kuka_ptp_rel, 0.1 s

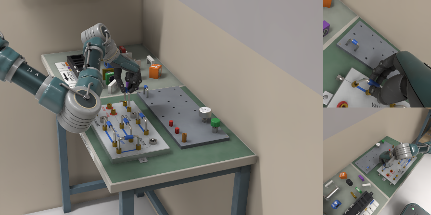R joints 53 32 -60 113 30 -93 62, 541 -42 82, -1 0 -100, 100 -2 -1, 7, tips 15 36 124, 24 57 125, 6 58 125, -10 43 56, -22 42 51. Torso joints 688. Base. Camera 8 -1581 840, 35 82 -45, 92 -38 2

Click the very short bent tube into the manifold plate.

PTP_REL {A1 0.56, A2 -0.73, A3 -0.09, A4 -1.12, A5 0.77, A6 -1.22, A7 -0.27}
GRIP(0.0)
